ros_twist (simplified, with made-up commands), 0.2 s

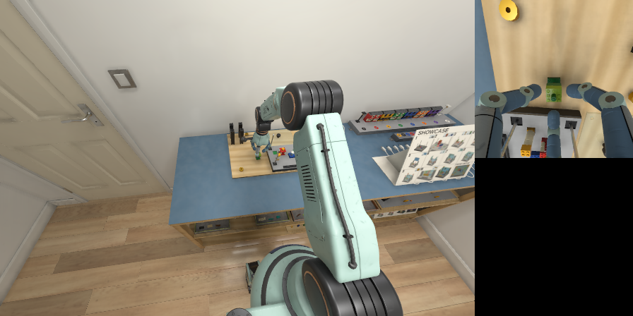R 586 9 77, -1 0 -100, 90 -43 -1, 39, tips 0 -28 146, 24 14 146, -24 14 147. Base. Head -7 53. Camera 42 200 764, 60 -8 -80, -13 -99 0

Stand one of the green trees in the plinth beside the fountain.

twist: {linear: {x: 0.001, y: 0.000, z: -0.059}, angular: {x: 0.00, y: 0.00, z: 0.00}}
gripper: {position: 0.040}
thumb: {thumb_x: 0.000, thumb_y: 0.000, thumb_z: 0.000}
index: {index_x: 0.000, index_y: 0.000, index_z: 0.000}
middle: {middle_x: 0.000, middle_y: 0.000, middle_z: 0.000}
cmd_vel: {linear: {x: 0.000, y: 0.000}, angular: {z: 0.00}}
head: {pan: 0.00, tilt: 0.00}
